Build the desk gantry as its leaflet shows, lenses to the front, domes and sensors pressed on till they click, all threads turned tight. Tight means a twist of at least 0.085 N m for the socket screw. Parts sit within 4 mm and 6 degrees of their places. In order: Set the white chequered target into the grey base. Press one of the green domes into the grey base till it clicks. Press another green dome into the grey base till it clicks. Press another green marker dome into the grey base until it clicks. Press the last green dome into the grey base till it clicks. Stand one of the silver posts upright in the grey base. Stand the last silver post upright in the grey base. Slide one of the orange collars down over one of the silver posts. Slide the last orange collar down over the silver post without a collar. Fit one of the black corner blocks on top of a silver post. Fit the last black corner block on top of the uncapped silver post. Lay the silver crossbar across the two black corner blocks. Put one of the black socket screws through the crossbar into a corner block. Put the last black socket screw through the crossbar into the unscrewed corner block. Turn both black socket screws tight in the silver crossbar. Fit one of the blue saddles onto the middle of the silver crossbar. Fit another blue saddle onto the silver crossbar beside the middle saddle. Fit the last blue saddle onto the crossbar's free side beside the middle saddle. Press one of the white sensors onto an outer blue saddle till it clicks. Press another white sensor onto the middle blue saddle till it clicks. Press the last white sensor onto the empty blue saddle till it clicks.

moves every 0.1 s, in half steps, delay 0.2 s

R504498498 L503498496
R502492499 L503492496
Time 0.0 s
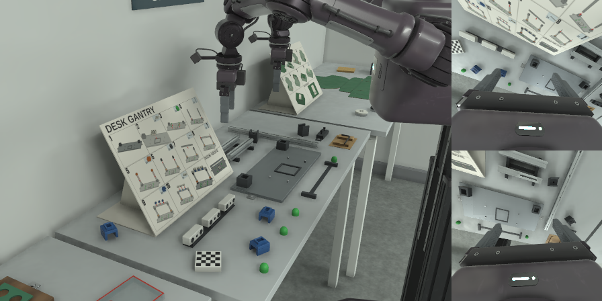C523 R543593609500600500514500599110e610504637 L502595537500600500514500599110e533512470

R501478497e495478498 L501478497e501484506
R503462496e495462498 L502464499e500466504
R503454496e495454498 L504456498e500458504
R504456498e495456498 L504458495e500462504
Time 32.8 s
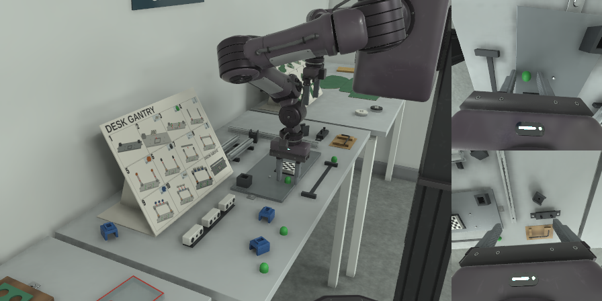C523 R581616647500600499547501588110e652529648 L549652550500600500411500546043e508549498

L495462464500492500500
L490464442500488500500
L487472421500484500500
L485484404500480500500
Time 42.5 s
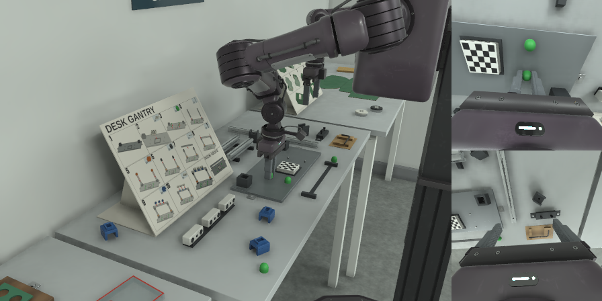C523 R581616647500600499547500588110e652529648 L536652558499600500454500411018e508552497

hold
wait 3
L501498497
L501494497
L501488497
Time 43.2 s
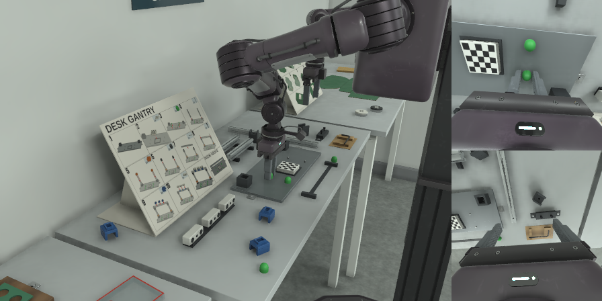C523 R581616647500600499547500588110e652529648 L536652558499600500454500411024e508552497

L501484497
L501480497
L499482498
L499486498
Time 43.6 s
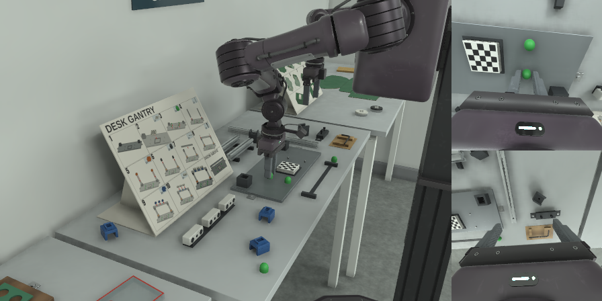C523 R581616647500600499547501588110e652529648 L536649558499600500454500411024e507550496

hold
hold
hold
L504500498500498500476
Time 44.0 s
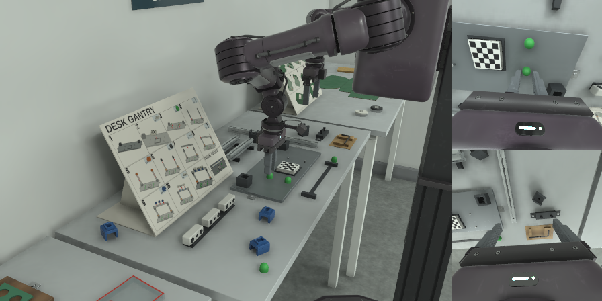C523 R581616647500600499547501588110e652529648 L536647558499600500454500411024e507549496

hold
L501498497
hold
hold
hold
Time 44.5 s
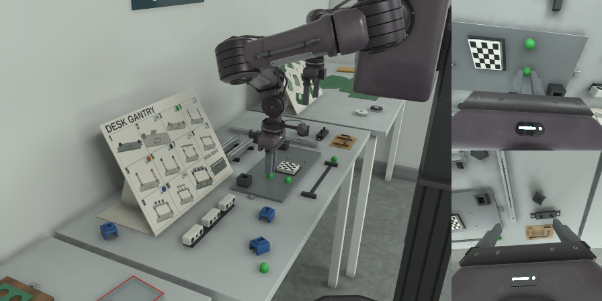C523 R581616647500600499547501588110e652529648 L536647558499600500455500411002e507550496

L501502497
L501510497
L501514497
L501518497
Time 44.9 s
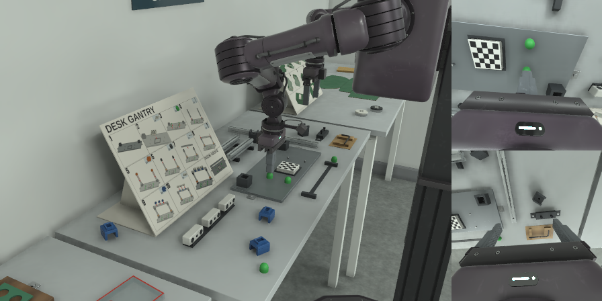C523 R581616647500600499547501588110e652529648 L536647558499600500455500411000e507550496

L501526497
L501532497
L501534497
hold
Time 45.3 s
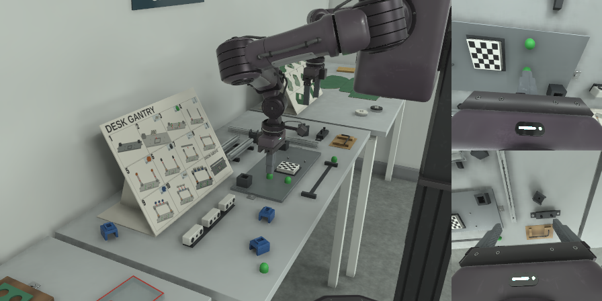C523 R581616647500600500547500588110e652529648 L536648558499600501455500411000e507550496

L501528497
L501520497
L501510497
L501500497502500499500
